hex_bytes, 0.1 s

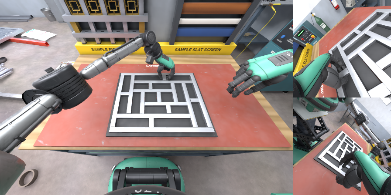R 320 265 198, 0 100 0, -100 0 -4, 32, tips 15 23 124, 24 70 125, 7 70 125, -10 40 66, -21 39 60. L 101 395 401, 0 100 0, -100 0 5, 18, tips 15 -29 124, 23 -63 125, 6 -62 126, -10 -43 56, -22 -42 51. Base. Head 0 41. Camera 426, 0 83 56, 100 0 0

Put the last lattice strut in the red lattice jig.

800800800800800800AB58008008008008008008008008008008008008008008008008087B0800800800C4280180E8007FF7F48008007E7803800800800800800800800800800800800
